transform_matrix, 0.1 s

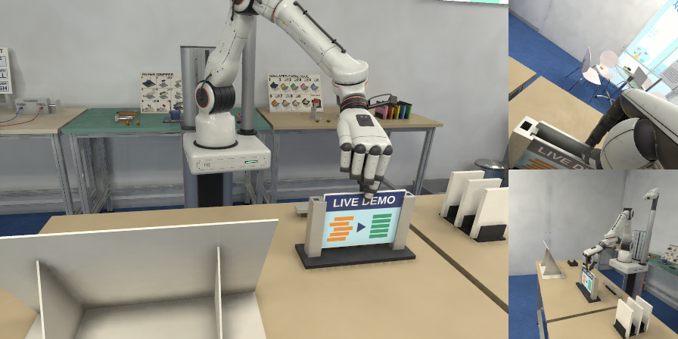R 668 250 179, 10 -3 -99, 97 -22 10, 0, tips 21 55 176, 24 73 178, 9 64 89, -14 60 80, -31 60 72. Base. Camera 1264 -207 502, -89 27 -36, 28 96 3
matrix: 0.223 0.970 0.098 0.668 0.975 -0.221 -0.027 0.250 -0.004 0.102 -0.995 0.179; gripper: 0.000; thumb: 0.021 0.055 0.176; index: 0.024 0.073 0.178; middle: 0.009 0.064 0.089; ring: -0.014 0.060 0.080; little: -0.031 0.060 0.072
base: 0.000 0.000 0.000

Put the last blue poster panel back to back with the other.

matrix: 0.222 0.970 0.098 0.667 0.975 -0.220 -0.027 0.250 -0.005 0.101 -0.995 0.181; thumb: 0.022 0.059 0.174; index: 0.025 0.069 0.176; ring: -0.015 0.060 0.079; little: -0.030 0.059 0.073
